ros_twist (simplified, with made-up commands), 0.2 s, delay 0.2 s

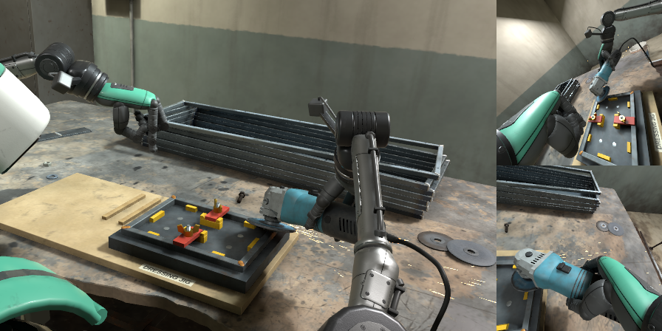R 675 -209 132, -17 41 -89, 92 -24 -29, 39, tips 20 20 124, 21 78 126, 4 70 126, -12 65 121, -27 86 110. L 583 111 215, 24 -24 -94, -69 64 -34, 0, tips 21 -44 80, 18 -45 124, 6 -44 74, -10 -40 66, -23 -38 60. Base. Camera 6 -509 500, 77 53 -35, 59 -80 7

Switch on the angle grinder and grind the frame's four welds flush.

right_twist: {linear: {x: -0.011, y: 0.005, z: -0.002}, angular: {x: 0.00, y: 0.00, z: 0.00}}
right_gripper: {position: 0.024}
right_thumb: {thumb_x: 0.000, thumb_y: 0.000, thumb_z: 0.000}
right_index: {index_x: 0.000, index_y: 0.000, index_z: 0.000}
right_middle: {middle_x: 0.000, middle_y: 0.000, middle_z: 0.000}
right_ring: {ring_x: 0.000, ring_y: -0.009, ring_z: -0.002}
right_little: {little_x: 0.000, little_y: 0.000, little_z: 0.000}
left_twist: {linear: {x: 0.000, y: 0.000, z: 0.000}, angular: {x: 0.00, y: 0.00, z: 0.00}}
left_gripper: {position: 0.000}
left_thumb: {thumb_x: 0.000, thumb_y: 0.000, thumb_z: 0.000}
left_index: {index_x: 0.000, index_y: 0.000, index_z: 0.000}
left_middle: {middle_x: 0.000, middle_y: 0.000, middle_z: 0.000}
left_ring: {ring_x: 0.000, ring_y: 0.000, ring_z: 0.000}
left_little: {little_x: 0.000, little_y: 0.000, little_z: 0.000}
cmd_vel: {linear: {x: 0.000, y: 0.000}, angular: {z: 0.00}}
